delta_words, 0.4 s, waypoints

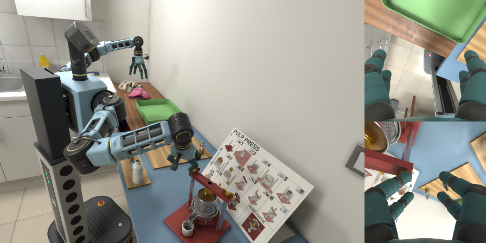R 56 479 622, 15 89 43, -94 0 34, 39, tips 19 -27 131, 19 28 131, -19 28 131, -19 -27 131. L -273 376 1424, 0 100 0, 75 0 -66, 112, tips 19 66 131, 19 -66 131, -19 -66 131, -19 66 131. Base. Camera 1508, 4 45 89, 100 -10 0

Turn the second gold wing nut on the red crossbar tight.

R left 3 away 13 tipaway 0 close 2t500503500i500500500m500501500r500500500 L right 0 tipaway 0 B500500501
